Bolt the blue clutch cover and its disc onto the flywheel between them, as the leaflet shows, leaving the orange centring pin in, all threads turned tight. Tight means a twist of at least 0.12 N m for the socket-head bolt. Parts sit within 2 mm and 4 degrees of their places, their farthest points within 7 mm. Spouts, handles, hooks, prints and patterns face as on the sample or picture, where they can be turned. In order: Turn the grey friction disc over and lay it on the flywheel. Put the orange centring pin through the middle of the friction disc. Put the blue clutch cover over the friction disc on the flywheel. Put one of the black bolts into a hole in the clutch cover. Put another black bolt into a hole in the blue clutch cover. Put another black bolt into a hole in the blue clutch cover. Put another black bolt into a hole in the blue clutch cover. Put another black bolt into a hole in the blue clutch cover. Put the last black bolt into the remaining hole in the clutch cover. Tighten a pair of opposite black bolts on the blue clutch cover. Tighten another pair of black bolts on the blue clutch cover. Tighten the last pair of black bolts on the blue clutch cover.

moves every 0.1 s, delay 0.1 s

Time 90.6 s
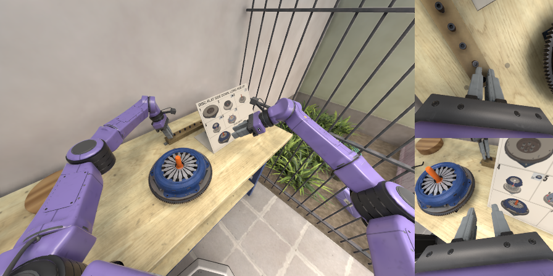C543 R530601368426564519524500597032e604582282 L448634398531595501502500400011e417579315

hold
L500495500
L500486500
L500476498500503500500
L501469495500508500500
L503462490500514500500
L505455483499519500500
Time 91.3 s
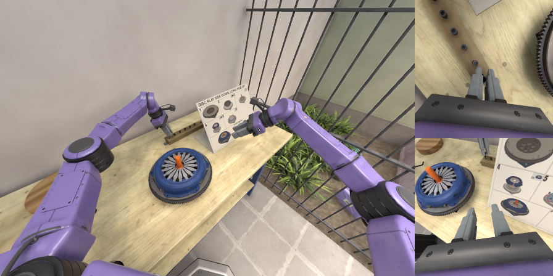C543 R530601368426564519524500597032e604582282 L448628397531595500499500400011e417576314

L508451475499523500500
L510451466499524500500
L512455459500525500500
L514460453499525500500
L515466450499526500500
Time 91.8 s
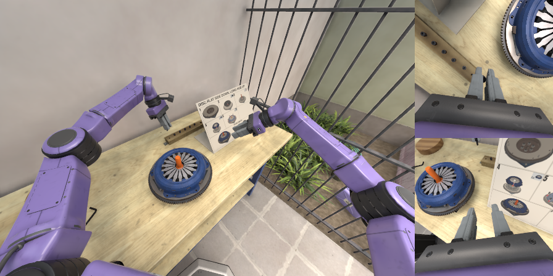C543 R530601368426564519524500597032e604582282 L452608387529595491468501405011e412566312

L516472447499526500500
L517477444499525500500e477492484
L517482442499525500500e479496486
L518486441499525500500
L518489441499526500500
